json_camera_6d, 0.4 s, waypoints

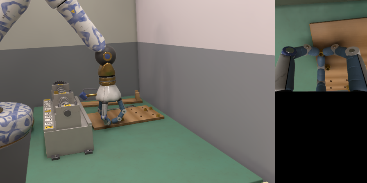R -101 118 1046, 4 97 22, 25 -23 94, 10, tips 0 -13 133, 11 7 133, -11 6 133. Base. Camera 353, -4 -97 -22
{"arm": {"position": [-0.101, 0.118, 1.046], "rotation": [-0.967, -0.014, 0.255, 0.251, -0.227, 0.941], "gripper": 0.010, "thumb": [0.000, -0.013, 0.133], "index": [0.011, 0.007, 0.133], "middle": [-0.011, 0.006, 0.133]}, "base": [0.000, 0.000, 0.000]}

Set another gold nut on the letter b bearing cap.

{"arm": {"position": [-0.101, 0.119, 1.046], "rotation": [-0.967, -0.014, 0.254, 0.251, -0.227, 0.941], "gripper": 0.000, "thumb": [0.000, -0.010, 0.131], "index": [0.006, 0.004, 0.129], "middle": [-0.007, 0.003, 0.129]}, "base": [0.000, 0.000, 0.000]}
